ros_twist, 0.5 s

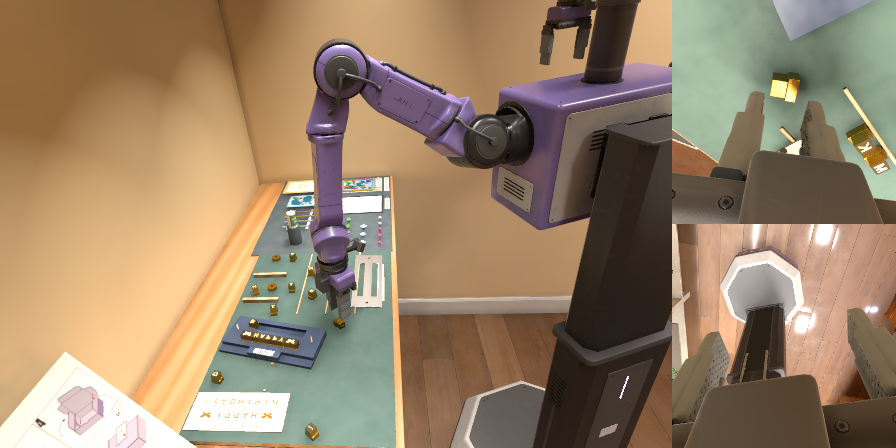R 376 -197 498, 0 0 -100, 0 -100 0, 94. L 141 540 65, 0 0 -100, 94 35 0, 31. Base. Camera -594 673 729, 85 -18 -50, -26 -96 -11

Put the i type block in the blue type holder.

right_twist: {linear: {x: 0.000, y: 0.000, z: 0.000}, angular: {x: 0.00, y: 0.00, z: 0.00}}
right_gripper: {position: 0.094}
left_twist: {linear: {x: -0.026, y: 0.003, z: 0.002}, angular: {x: 0.53, y: 0.04, z: -0.94}}
left_gripper: {position: 0.031}
cmd_vel: {linear: {x: 0.000, y: 0.000}, angular: {z: 0.000}}
